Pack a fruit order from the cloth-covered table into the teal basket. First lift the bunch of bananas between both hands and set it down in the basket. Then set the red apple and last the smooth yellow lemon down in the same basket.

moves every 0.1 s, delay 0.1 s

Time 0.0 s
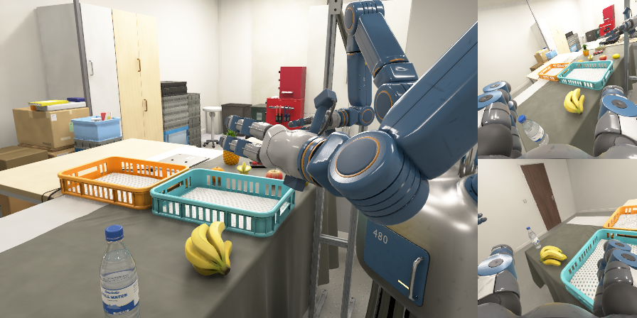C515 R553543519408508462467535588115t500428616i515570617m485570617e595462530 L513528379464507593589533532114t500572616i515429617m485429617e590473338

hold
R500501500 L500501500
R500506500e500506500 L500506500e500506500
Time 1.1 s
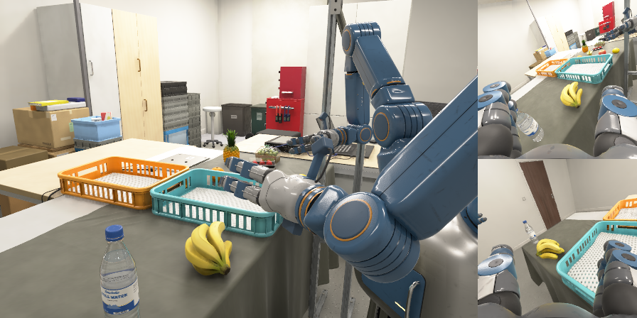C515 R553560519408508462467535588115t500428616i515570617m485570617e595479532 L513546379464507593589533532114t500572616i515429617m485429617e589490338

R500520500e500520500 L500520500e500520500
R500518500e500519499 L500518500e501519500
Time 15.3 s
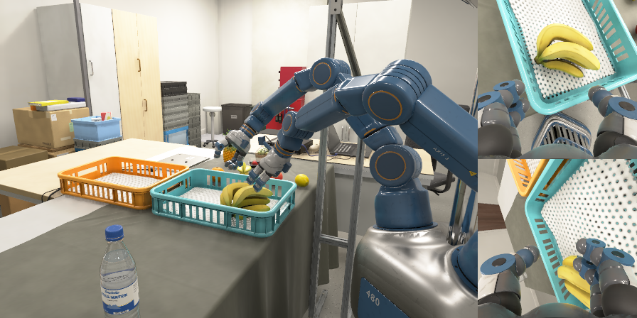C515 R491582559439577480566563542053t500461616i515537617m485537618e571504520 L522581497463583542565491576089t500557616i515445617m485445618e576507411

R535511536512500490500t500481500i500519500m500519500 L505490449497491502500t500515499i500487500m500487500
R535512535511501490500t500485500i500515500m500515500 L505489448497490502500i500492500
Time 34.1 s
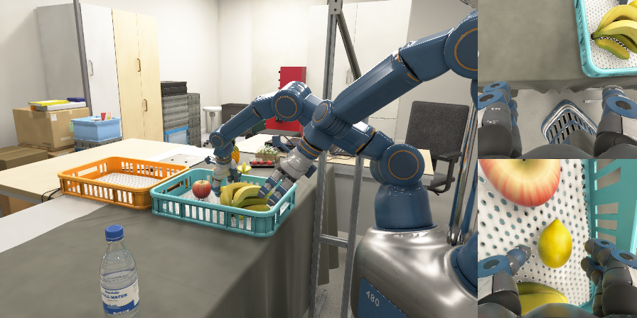C515 R488607561504594532560472575069t500453616i515545618m485545618e539523500 L526572457450583525544500590114t500572615i515429617m485429618e596489392

R502454495t500497500i500503500m500503500
R508454492t500491500i500509500m500509500
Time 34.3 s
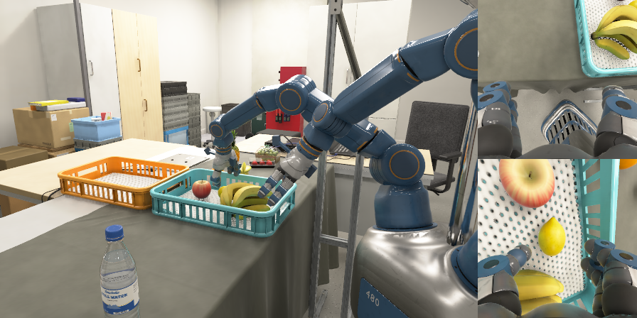C515 R488597560504594533560472575069t500454616i515545618m485545618e541518498 L526572457450583525544500590114t500572615i515429617m485429618e596489392

R513457487t500486500i500515500m500514500
R518461485t500483500i500517500m500518500
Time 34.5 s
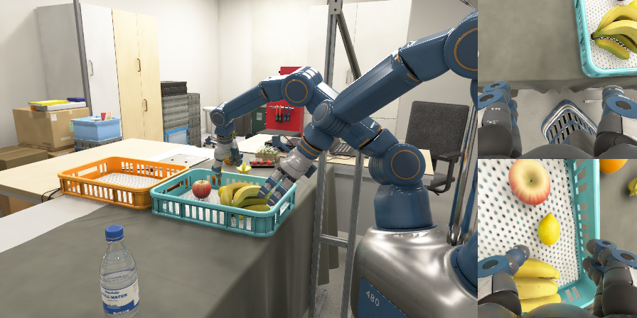C515 R491585557504594533560472575082t500447616i515551618m485551618e548509496 L526572457450583525544500590114t500572615i515429617m485429618e596489392

R521467484t500482499i500519499m500519499
R518476487t500488500i500514499m500514499
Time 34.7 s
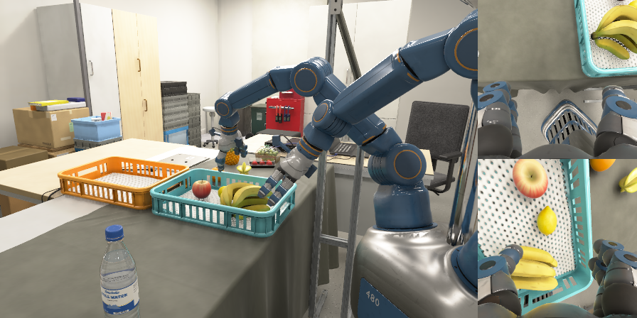C515 R495577553504594533560472575103t500437617i515562618m485562618e554502494 L526572457450583525544500590114t500572615i515429617m485429618e596489392

R512484491
R506492496t500497500
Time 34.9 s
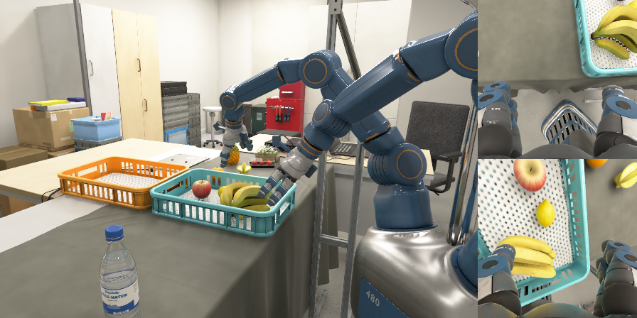C515 R498574551504595533560472575115t500431616i515568617m485569617e556500493 L526572457450583525544500590114t500572615i515429617m485429618e596489392

Rt500498499
hold
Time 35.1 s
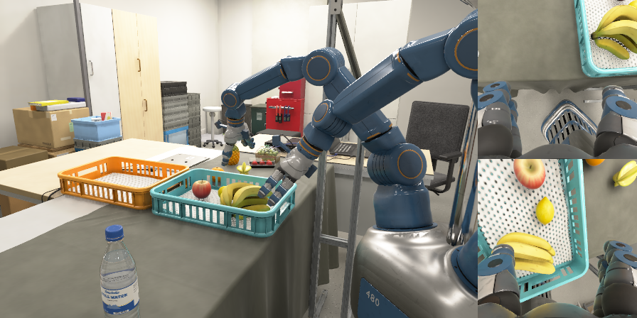C515 R499573551504594533560472575115t500429616i515570617m485571617e558498493 L526572457450583525544500590114t500572615i515429617m485429618e596489392

hold
hold
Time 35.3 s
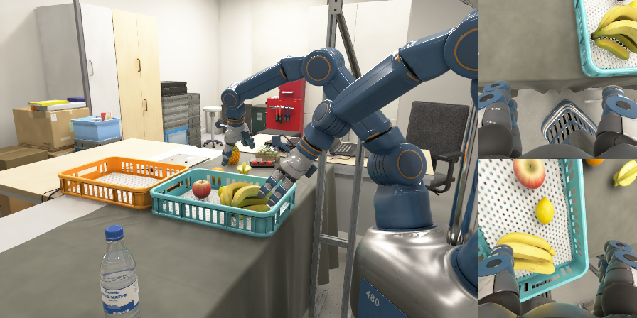C515 R499573551504594532560472575115t500429616i515570617m485571617e558498493 L526572457450583525544500590114t500572615i515429617m485429618e596489392

hold
hold
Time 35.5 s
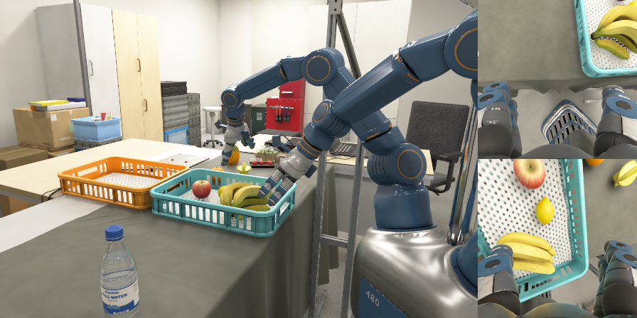C515 R499573551504594532560472575115t500428615i515570617m485571617e558498493 L526572457450583525544500590114t500572615i515429617m485429618e596489392

hold
hold
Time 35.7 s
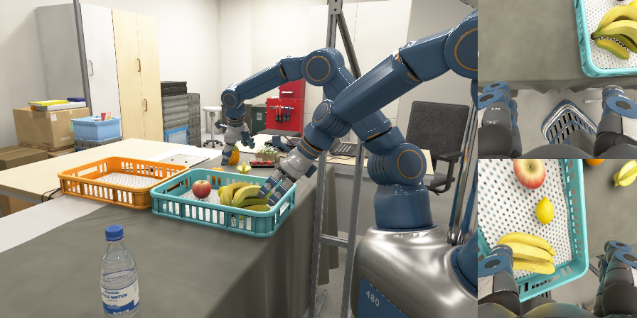C515 R499573551504595532560472575115t500428615i515570617m485571617e558498493 L526572457450583525544500590114t500572615i515429617m485429618e596489392

hold
hold
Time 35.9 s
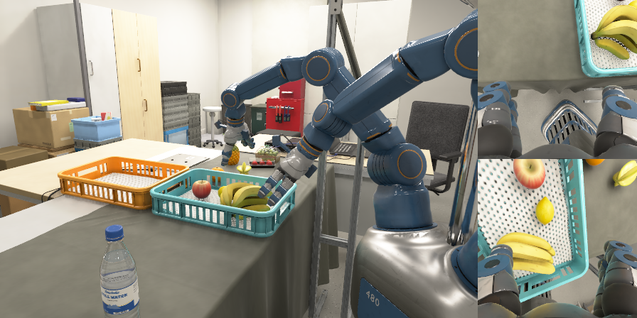C515 R498573551504595532560472575115t500428615i515570617m485571617e558498493 L526572457450583525544500590114t500572615i515429617m485429618e596489392

done
